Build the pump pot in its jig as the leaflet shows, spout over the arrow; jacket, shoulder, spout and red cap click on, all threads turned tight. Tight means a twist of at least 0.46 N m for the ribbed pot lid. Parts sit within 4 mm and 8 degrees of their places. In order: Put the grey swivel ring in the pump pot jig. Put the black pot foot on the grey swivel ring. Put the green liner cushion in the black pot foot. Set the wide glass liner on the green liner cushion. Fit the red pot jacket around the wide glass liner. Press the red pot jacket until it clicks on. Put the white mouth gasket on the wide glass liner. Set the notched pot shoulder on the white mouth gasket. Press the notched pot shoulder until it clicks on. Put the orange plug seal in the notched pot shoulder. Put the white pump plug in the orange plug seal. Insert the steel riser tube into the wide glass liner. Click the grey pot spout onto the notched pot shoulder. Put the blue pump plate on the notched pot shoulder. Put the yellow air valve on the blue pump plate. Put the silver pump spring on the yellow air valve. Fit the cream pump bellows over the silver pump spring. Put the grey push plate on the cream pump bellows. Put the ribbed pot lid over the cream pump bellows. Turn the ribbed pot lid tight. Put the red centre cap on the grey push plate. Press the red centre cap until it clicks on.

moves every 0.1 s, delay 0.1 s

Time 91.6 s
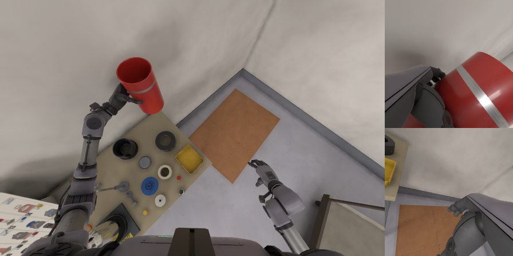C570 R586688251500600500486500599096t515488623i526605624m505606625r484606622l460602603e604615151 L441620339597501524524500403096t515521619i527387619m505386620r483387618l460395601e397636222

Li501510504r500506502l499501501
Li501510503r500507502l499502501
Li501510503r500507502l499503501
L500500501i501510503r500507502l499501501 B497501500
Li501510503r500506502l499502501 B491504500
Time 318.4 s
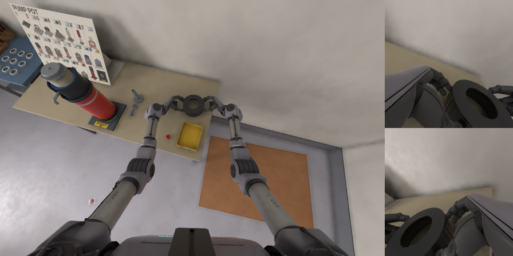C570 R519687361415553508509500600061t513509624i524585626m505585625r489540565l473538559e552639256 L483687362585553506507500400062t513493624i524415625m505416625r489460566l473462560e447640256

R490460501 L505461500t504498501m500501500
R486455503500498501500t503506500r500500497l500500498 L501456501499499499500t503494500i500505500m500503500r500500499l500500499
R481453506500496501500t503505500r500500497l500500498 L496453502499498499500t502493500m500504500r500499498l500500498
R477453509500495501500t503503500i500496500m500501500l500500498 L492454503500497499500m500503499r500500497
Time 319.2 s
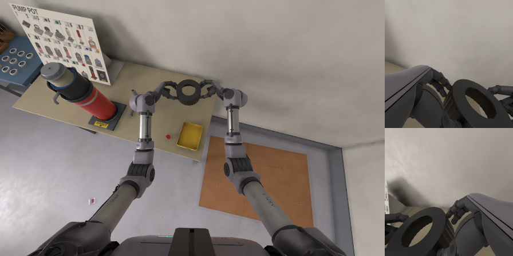C570 R511653366415553503504500600059t511511624i524587625m505583625r488541560l473538555e544636259 L475653364584553513514501401059t512490625i524413625m505420625r489460562l473462557e446642253

R474452510500494501500t504499501r500499502l500500502 L489453504500497499500r500499498l500499498
R474452509500495501500m500501500r500500502l500499502 L489453504500497499500r500499498l500499498
R475454509500495501500 L489453504500497499500t504496500r500499498
R474454508499495501500r500500501 L488454504500497499500t504497500m500499500l500500498
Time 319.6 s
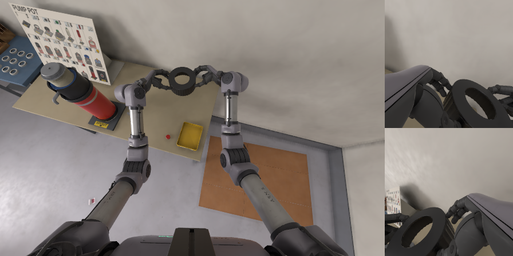C570 R503633370415553498497500600061t511510624i524587625m505583625r489540562l473538556e540628267 L468633366583553518520501402059t511490625i524413625m505420624r488459560l473461555e442640257

R475453509499495501500t504503500i500497500m500499500 L488454504500497499500t504498500i500505500l500500499
R474452509500495501500t504505500r500500499l500500499 L488453505500497499500t504499500m500498501r500501500l500501500
R474452509500495501500t504506500i500496500m500498499r500500497l500501498 L488452505500497499500r500501501l500501502
R475453508500495501500i500497501m500499500 L488453504500497499500t504500500i500504500r500501502
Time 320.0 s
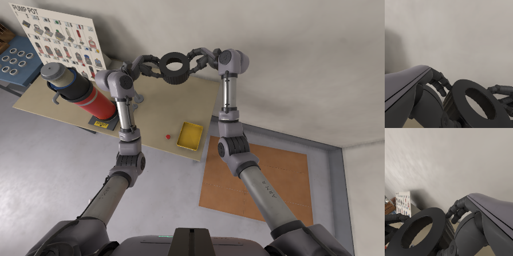C570 R495614374415553492491500600061t511509624i524587625m505583625r489540563l473538557e536616276 L461614367582552523526500404060t511490624i524413625m505419625r488458559l473461553e437634264

R475452508500495500500t504503501r500501498 L488453504500497500500m500499500r500501503l500500502
R475453508500495500500m500501500 L489454504500497500500l500500502
R475454508500495501500t504501500i500498500r500500501 L489455504500497499500t503500501r500500502
R478463506500496501500t504502500i500498500m500501500l500500501 L492463503500498499500
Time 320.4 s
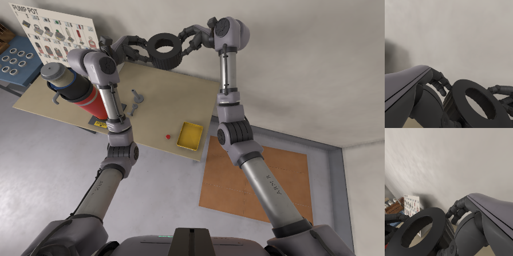C570 R487594378416553487484500599060t511510624i524587626m505582625r488541560l473539555e534600284 L453594369580553528532501405061t512491624i524413625m505417625r489460562l473462556e432626272

R482472504500497501500t504506500i500496500m500499500 L495472502500499499500r500500501l500500501
R487485501r500500499l500500499 L500485501t503498500
R491494499t505505500i500497500m500499500r500501498 L504495501500500500500t503494500i499506501m500503500l500500499
R493499497500499500500t505504500m500501500r500501499 L505500500r500500498
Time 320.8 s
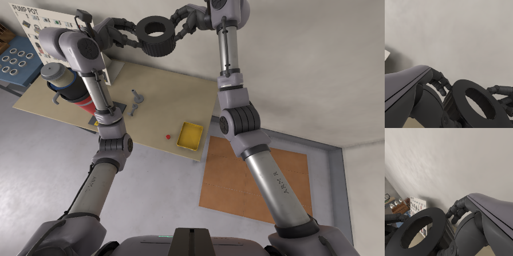C570 R482582381417553483481500598060t511509624i524587625m505582625r489541561l473539556e533588288 L449582370580552531536501407061t512491625i524413625m505417625r489460563l473462557e429619277

Rt505502500i500498500 Ll500500498
Rr500499502l500500501 Lr500500497l500499498
Rt504501501m500501500r500499502l500500502 Lt503497500m500499500r500499498 B500501501
Rr500499502 Lt503498500i500506500 B502507509
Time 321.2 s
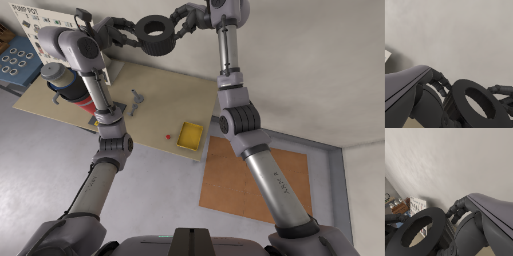C570 R482582380417553484481500598061t511510624i524588625m505583625r488541560l473539554e533587288 L449582370579553531536501407059t512490624i524412625m505420625r489459561l473462555e430619278

Rt504501501r500500502l500499502 Lt503499500i500505500m500498500 B504517524
Lt504500500r500500501l500501501 B507529540
Rt504503500 L501499501r500501502 B509539554
R491500498t504504500i500497500m500499500 Lm500499500l500501502 B510546564
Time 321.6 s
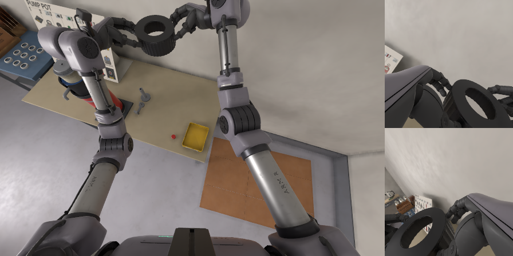C570 R471579381417553481478500598061t511509624i524587625m505583625r489541563l473538557e524584290 L438579370579552533538501408061t512491624i524413625m505418625r488459560l473461555e421616277

Rt504505500r500500498l500501499 Lt503500500i500503500r500501502 B510550568
Rt504504500l500501498 Lr500500502l500500502 B510550568
Rt504503500i500497500 Lm500499500 B509546564
Rt504502500i500498500m500501500 B508539556
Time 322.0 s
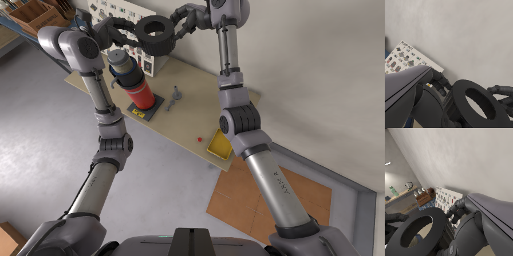C570 R480580380417553481478501598061t511509624i524587625m505583625r489541562l473538556e534585289 L447580369578552533539501408061t512492624i524413625m505418625r489460563l473462557e431617276

Rt504502501r500500501l500500501 Lr500500501 B506529542
Rt504501501 B504518525
Rr500500502l500499502 Ll500500501 B502507510
Ri500499501
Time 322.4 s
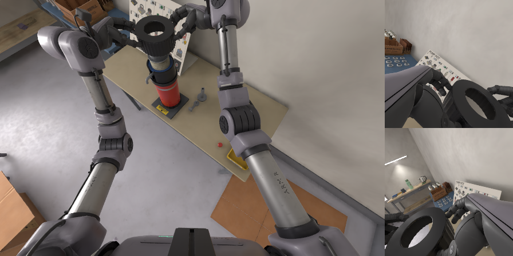C569 R479581380417553482479500598061t511509624i524587625m505583625r489541562l473539556e531586288 L445580369579553532537501407062t512492624i524413625m505417625r489460564l473462557e428617276

hold
Lt503499501
Rt504504500i500498500m500499500 Ll500500499
Rt504506500i500496500m500498500r500500499l500501499
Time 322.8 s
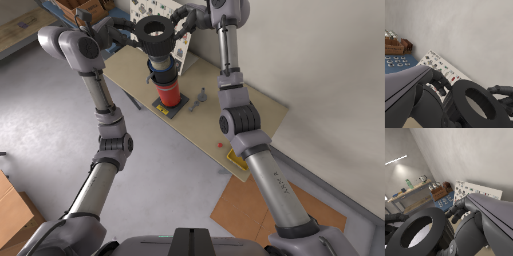C569 R481581380417553483480500598061t511509624i524587625m505584625r489541563l473538557e532586288 L447581369579552532537501407062t512492624i524413625m505417625r489460564l473462558e429617277

Rr500500497l500500498 Lt503498501i500504501m500501500r500500499
Rt504505500i500497500m500499500 Lt503494500i499506500m500503499r500500498l500500498
Rt504503500m500501500l500501498 Lt503493500i499507500r500500497l500500498
Ri500497500l500501499 Lt503494500m500502500r500500497l500500498
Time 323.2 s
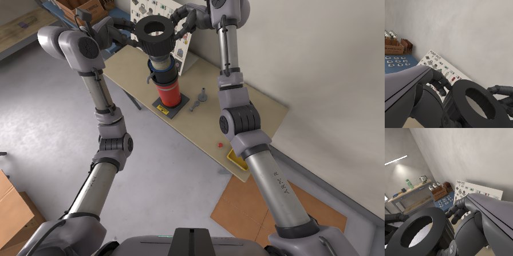C569 R481581380417553483480500598060t511510624i524587625m505582625r489541561l473538556e532586288 L447581369579552532537501407061t512491625i524413625m505418625r489460563l473462557e429617277

R493502498t504501500r500500501 L504503500499501499500l500499498
R490508496498499499500t504501501i500498500m500501500l500499501 L502510499498501498500r500499498
R488515495497499498500r500500502l500499502 L499518498498501497500t503497500i499506500m500499500r500499498l500499498
R488522495t504501501r500500502 L500524498498501497500t503498500r500499499l500500499
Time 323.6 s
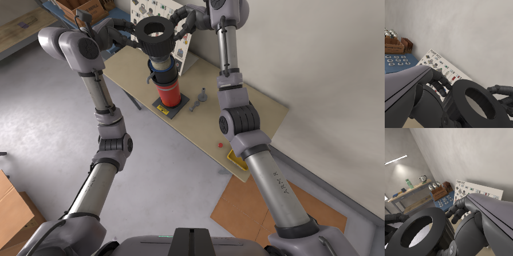C569 R480582379417553482480501598061t511509624i524587625m505583625r489541561l473539555e532586288 L447582369580552531537499407060t512491624i524412625m505420625r489459560l473461554e428618276

R490526496498499500500m500501500l500500502 L502527498t503499500i500505500m500498500r500500501l500500501
R493527497r500500502 L504528499l500501502
R494527497 L505527500t504499500r500501502
R494525497t504503500i500498500m500499500 L505524501m500499500r500501502l500501502
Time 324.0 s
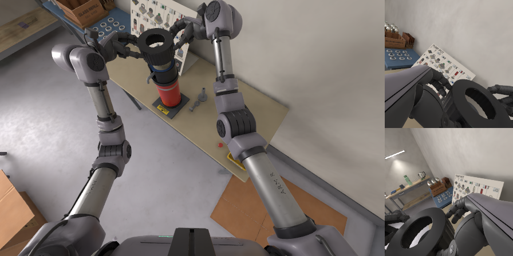C569 R479592379418554481480504598061t511509624i524587625m505584625r489541563l473538557e531590286 L445593368581551530537497407061t512491624i524413625m505418625r488459560l473461555e426624270

R493519498t504504500r500500499l500500499 L505519501t503499500r500501502
R493509498r500500498 L505510500i500503501r500500502l500500502
R494503498t504503501 Lt503499501r500500502
Rt504502501i500498501 Lt503500501
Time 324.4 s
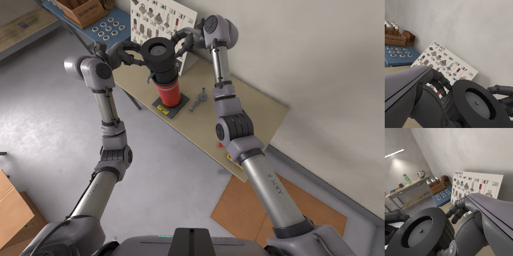C569 R479600379418554481480504598061t511509624i524587625m505583625r489541563l473538557e531594285 L445600368581551530537497407062t512492624i524413625m505417625r489460562l473462557e426627267

hold
R494501498t504501500m500501500r500500501 L505502500t503497500i500505500m500501500
R494505498t504503500i500497500m500500501 L506505501t503493500i499507500m500503500r500500498l500500498
R494508498t504505500i500496500m500499500r500500499 L506508501r500500497
R494508498l500501498 L506508500l500500498
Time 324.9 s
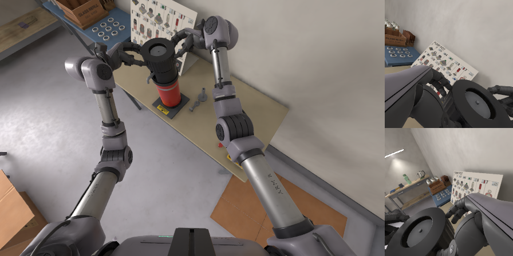C569 R479601379418554481480504598061t511510624i524587625m505584625r489541563l473538556e531595285 L445601368581551530537497407061t512491624i524413625m505418625r489460563l473462557e426628267

R493506498t504503500i500497500r500500498 L505506500r500499498l500499498
R493505498t504502500m500501500l500500499 L505505501t503496500i499506500m500499500r500499498
R493504498 L505504501t503498500m500498500
R494502497r500500501l500499501 Lt503498500i500505500
